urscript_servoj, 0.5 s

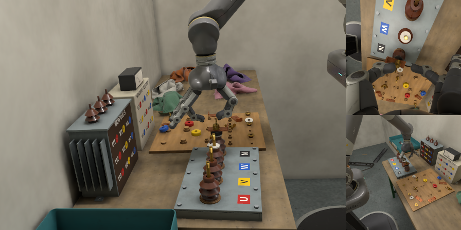R joints -31 36 -11 97 -5 56 -9, 585 226 160, -1 1 -100, 99 17 0, 35, tips 0 -31 158, 30 120 161, 0 28 160, -30 117 163. Torso joints 797. Camera 546 1253 573, 14 -93 -35, -99 -11 -10
servoj([-0.5471, 0.6274, -0.1964, 1.7004, -0.0815, 0.9699, -0.1624])
rq_move(196)
set_thumb([0.000, -0.031, 0.158])
set_index([0.030, 0.120, 0.161])
set_middle([0.000, 0.028, 0.160])
set_ring([-0.030, 0.117, 0.163])
set_torso([0.797])

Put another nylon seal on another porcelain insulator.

servoj([-0.2403, 0.6336, -0.0608, 1.7774, -0.0571, 0.8827, -0.7003])
rq_move(195)
set_index([0.030, 0.124, 0.157])
set_ring([-0.030, 0.124, 0.157])
